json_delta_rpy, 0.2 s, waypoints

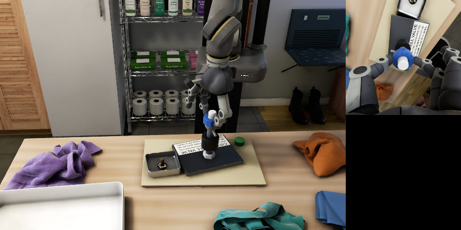R 567 -37 185, -2 -2 -100, -84 -54 3, 44, tips 0 -35 175, 30 95 176, 0 32 177, -30 95 176. Camera 1445 -56 749, -83 -10 -54, -12 99 1

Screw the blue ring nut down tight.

{"arm": {"position": {"x": -0.2, "y": -0.6, "z": -4.1}, "rotation": {"roll": 0.0, "pitch": -0.1, "yaw": -3.3}, "grip": 0.19, "thumb": {"thumb_x": 0.0, "thumb_y": 29.7, "thumb_z": -10.5}, "index": {"index_x": 0.0, "index_y": -0.4, "index_z": 0.2}, "middle": {"middle_x": 0.0, "middle_y": -44.2, "middle_z": -19.6}, "ring": {"ring_x": 0.0, "ring_y": -0.4, "ring_z": 0.2}}}
